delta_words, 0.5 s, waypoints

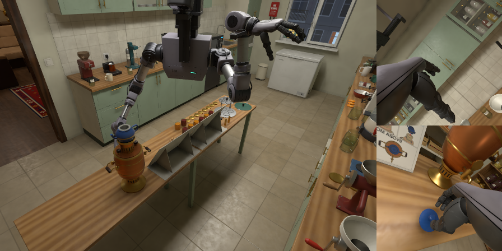R -450 1055 1156, 0 100 0, 35 0 -94, 34, tips 15 22 125, 23 71 125, 5 71 125, -11 40 66, -27 38 59. L 350 162 756, 62 69 -38, -43 69 58, 96, tips 15 12 123, 26 -105 124, 5 -106 125, -16 -106 122, -40 -102 103. Base. Camera 1117, 2 55 83, 100 -4 0

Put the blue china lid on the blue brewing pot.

R left 2 down 29 tipaway 0 close 1t500500500i500500500m500499500r500500500l500499499 L right 0 B500500500
